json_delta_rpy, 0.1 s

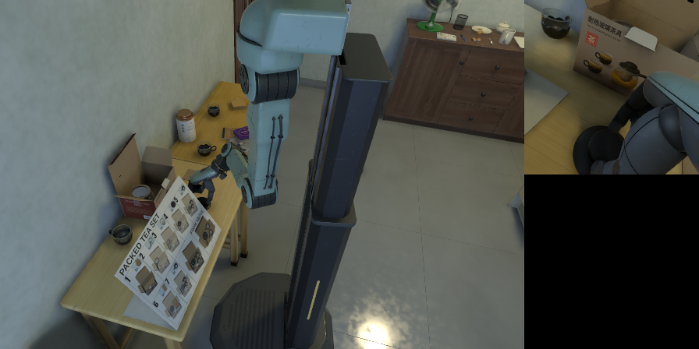R 346 -262 755, 3 26 -97, 100 -10 0, 25, tips 20 25 148, 20 86 150, 8 53 85, -13 49 76. Base. Camera 64 755 1881, 2 -73 -68, -100 -6 4

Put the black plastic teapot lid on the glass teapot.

{"arm": {"grip": 0.09, "middle": {"middle_x": 0.0, "middle_y": 0.0, "middle_z": -1.1}}}
